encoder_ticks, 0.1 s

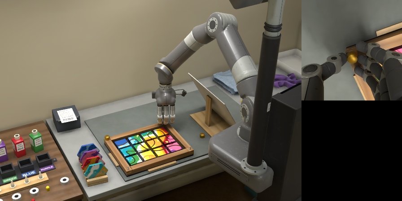R joints 22 54 24 93 -43 46 -139, 647 -46 66, 0 0 -100, -81 58 0, 20, tips 0 -21 176, 30 17 177, 0 22 179, -30 17 177. Torso joints 838. Base. Camera -825 1214 1363, 67 -53 -52, -63 -78 -1
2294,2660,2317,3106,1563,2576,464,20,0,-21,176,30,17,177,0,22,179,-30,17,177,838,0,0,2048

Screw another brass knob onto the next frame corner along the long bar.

2256,2646,2263,3108,1637,2557,714,4,0,-5,168,30,9,175,0,8,174,-30,10,175,838,0,0,2048
